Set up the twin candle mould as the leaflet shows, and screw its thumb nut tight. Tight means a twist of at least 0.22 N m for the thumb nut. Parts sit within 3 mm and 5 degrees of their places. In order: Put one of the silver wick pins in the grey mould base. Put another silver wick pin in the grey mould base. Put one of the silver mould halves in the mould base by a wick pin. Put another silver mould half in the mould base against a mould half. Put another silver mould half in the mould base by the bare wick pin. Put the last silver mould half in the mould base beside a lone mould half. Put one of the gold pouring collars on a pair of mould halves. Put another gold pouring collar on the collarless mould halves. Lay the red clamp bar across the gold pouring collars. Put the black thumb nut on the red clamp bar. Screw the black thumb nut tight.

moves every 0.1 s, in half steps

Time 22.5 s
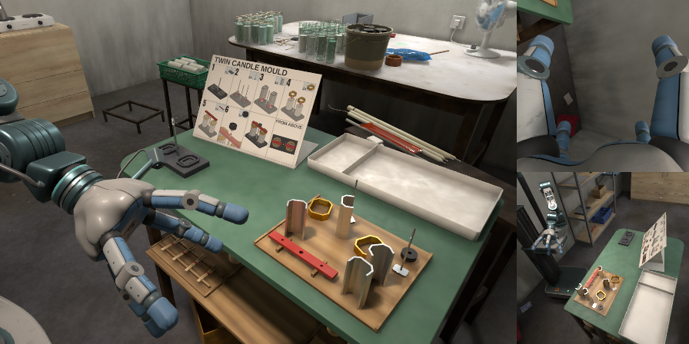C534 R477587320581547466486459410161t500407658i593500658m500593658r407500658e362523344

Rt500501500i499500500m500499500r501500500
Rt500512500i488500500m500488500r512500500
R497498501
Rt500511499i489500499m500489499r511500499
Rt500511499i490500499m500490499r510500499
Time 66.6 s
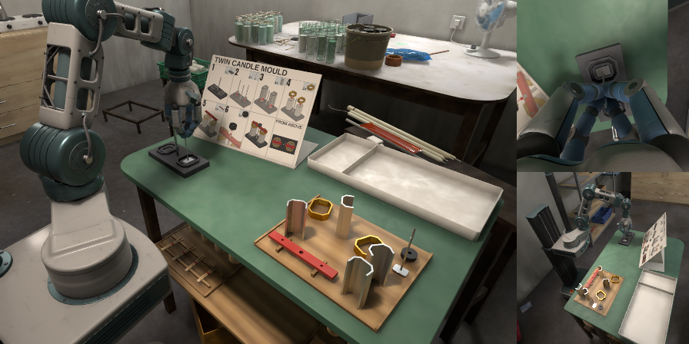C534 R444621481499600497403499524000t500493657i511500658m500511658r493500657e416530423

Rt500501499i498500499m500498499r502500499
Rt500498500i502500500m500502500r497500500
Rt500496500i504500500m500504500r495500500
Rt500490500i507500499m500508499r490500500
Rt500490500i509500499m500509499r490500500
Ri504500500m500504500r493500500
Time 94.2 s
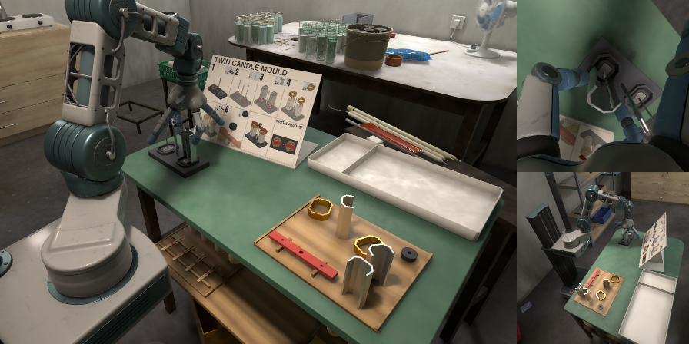C534 R446625483493600496435499576056t500462657i622500640m500537657r376500638e425529426

hold
hold
R501486496
R506466496t500499500i501500499m500501500
R523454481503504497500
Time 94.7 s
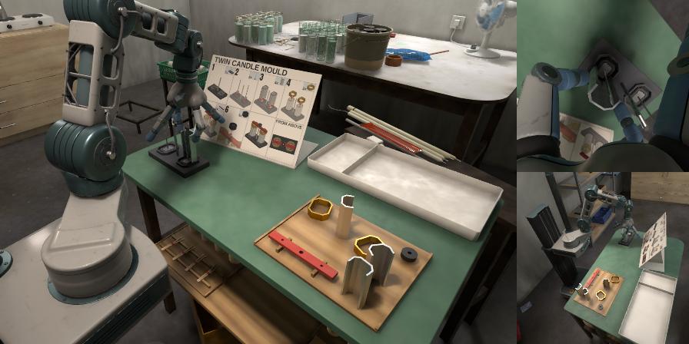C534 R446621482493600496435499576056t500462657i623500639m500537657r376500638e425529424

R547456463507508492500
R568466443516514487500e480478436
R583478432525518480500
R585486426533522477500
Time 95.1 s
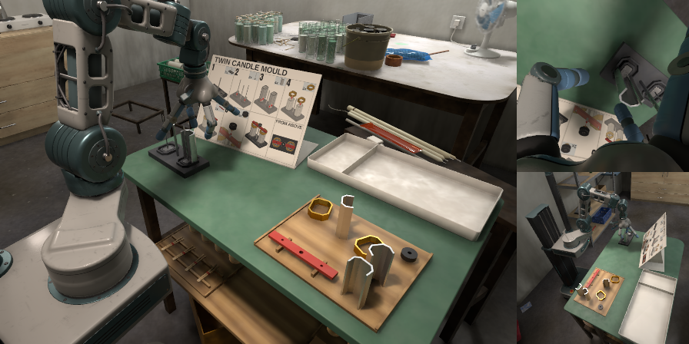C534 R459614472502600508441495581058t500462657i624500638m500538657r376500638e421524411

R588492425539524477500
R590494426539526479500
R590494426535526482500
R592494425524528488500
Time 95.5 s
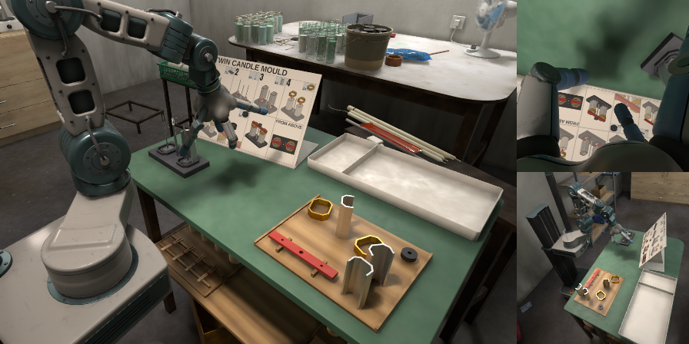C534 R479612458520592533455479587058t500462657i624500638m500538657r376500638e413522397

R595494424514530493500
R597494425505532498500
R597494425501532498500
R599494425498532499500
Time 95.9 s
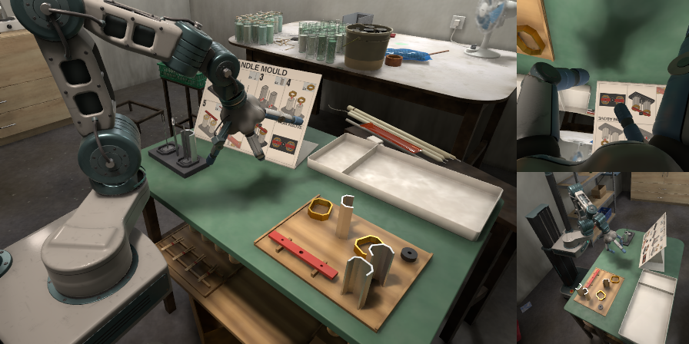C534 R499611442531589533475474593058t500462657i624500638m500538657r376500638e419523398

R599494425498534499500
R597494425492534499500
R596494426482534497500
R595494430475534497500
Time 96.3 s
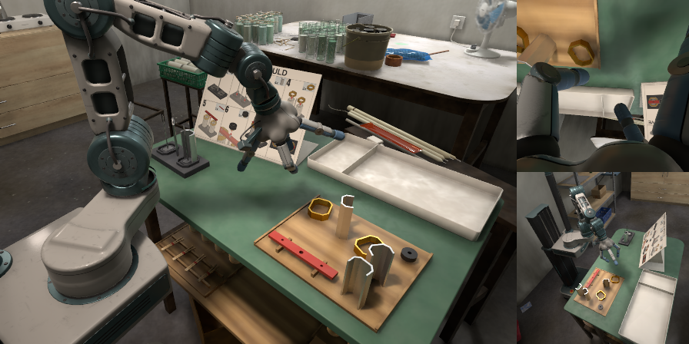C534 R521610425538591519498480598058t500462657i624500638m500538657r376500638e431522399

R593494434473532493500
R591498433472530489500
R591504433475528486500
R577518442484522487500e562518518
